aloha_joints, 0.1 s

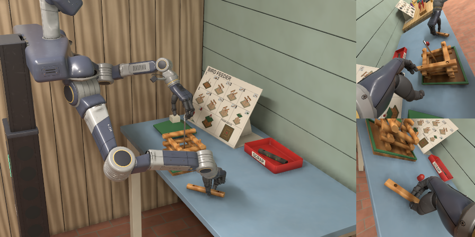R joints 72 53 -83 64 93 -57 -67, 519 -362 21, 7 7 -99, 72 69 10, 17, tips 15 30 124, 24 62 125, 6 62 126, -10 40 61, -21 39 55. L joints 26 63 -66 71 78 -68 -30, 575 41 168, -2 -6 -100, -44 90 -5, 58, tips 15 -10 124, 24 -83 125, 6 -83 125, -10 -41 66, -22 -39 59. Torso joints 602. Base. Camera -254 -1771 1021, 38 84 -40, 91 -41 1
[0.459, 1.107, -1.147, 1.231, 1.357, -1.180, -0.531, 0.60, 0.015, -0.010, 0.124, 0.024, -0.083, 0.125, 0.006, -0.083, 0.125, -0.010, -0.041, 0.066, -0.022, -0.039, 0.059, 1.262, 0.924, -1.449, 1.115, 1.623, -0.988, -1.168, 0.17, 0.015, 0.030, 0.124, 0.024, 0.062, 0.125, 0.006, 0.062, 0.126, -0.010, 0.040, 0.061, -0.021, 0.039, 0.055, 0.602, 0.000, 0.000, 0.000]

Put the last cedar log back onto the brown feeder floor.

[0.532, 1.100, -1.179, 1.295, 1.273, -1.149, -0.370, 0.61, 0.015, -0.010, 0.124, 0.024, -0.083, 0.125, 0.006, -0.084, 0.125, -0.010, -0.040, 0.066, -0.022, -0.039, 0.059, 1.278, 0.965, -1.444, 1.194, 1.613, -1.022, -1.089, 0.02, 0.017, 0.053, 0.117, 0.022, 0.052, 0.122, 0.005, 0.050, 0.121, -0.010, 0.040, 0.059, -0.021, 0.039, 0.054, 0.600, 0.000, 0.000, 0.000]
